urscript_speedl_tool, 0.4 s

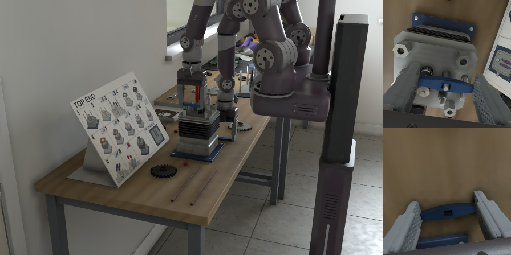R 129 682 1651, 0 100 0, 94 0 -34, 71. L 3 505 1531, 1 100 0, -94 1 34, 71. Base. Camera 694, 0 36 93, 100 0 0

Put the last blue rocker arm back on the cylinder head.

speedl(in_tool([0.000, 0.000, -0.035, 0.00, 0.00, 0.00]), a=5) # right
rq_move(90) # right
speedl(in_tool([0.000, 0.000, 0.003, 0.00, 0.00, 0.00]), a=5) # left
rq_move(90) # left
set_base([0.000, 0.000, 0.000])
